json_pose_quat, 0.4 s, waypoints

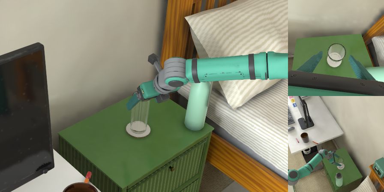R 783 -192 140, 56 -15 -82, -26 -97 0, 101. Camera -99 791 1139, 54 -60 -59, -70 -71 9
{"arm": {"position": [0.783, -0.192, 0.140], "rotation": [0.039, 0.945, -0.126, 0.300], "gripper": 0.101}}

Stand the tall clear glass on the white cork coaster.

{"arm": {"position": [0.738, -0.180, 0.206], "rotation": [0.038, 0.946, -0.125, 0.298]}}
